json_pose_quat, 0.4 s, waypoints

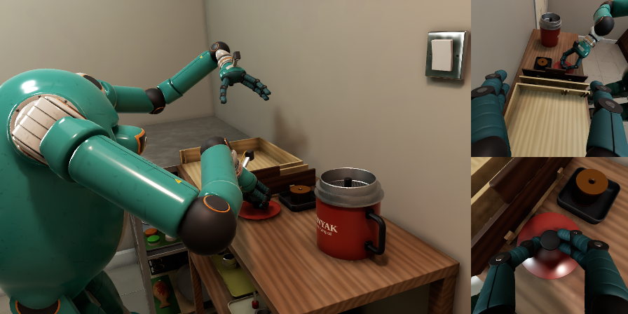R 460 -41 34, 49 40 -78, 65 -76 2, 24, tips 0 -20 145, 12 20 147, -12 21 145. L 520 216 272, 12 -82 -56, -99 -16 2, 126, tips 0 75 145, 12 -74 147, -12 -74 147. Camera 188 -981 479, 22 93 -31, 96 -25 -7
{"right": {"position": [0.460, -0.041, 0.034], "rotation": [0.106, -0.882, -0.332, -0.318], "gripper": 0.024, "thumb": [0.000, -0.020, 0.145], "index": [0.012, 0.020, 0.147], "middle": [-0.012, 0.021, 0.145]}, "left": {"position": [0.520, 0.216, 0.272], "rotation": [0.308, 0.675, -0.572, 0.350], "gripper": 0.126, "thumb": [0.000, 0.075, 0.145], "index": [0.012, -0.074, 0.147], "middle": [-0.012, -0.074, 0.147]}}

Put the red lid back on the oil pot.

{"right": {"position": [0.460, -0.043, 0.054], "rotation": [0.108, -0.883, -0.331, -0.315], "gripper": 0.009, "thumb": [0.000, -0.005, 0.140], "index": [0.012, 0.004, 0.142], "middle": [-0.012, 0.016, 0.144]}, "left": {"rotation": [0.308, 0.675, -0.571, 0.350]}}
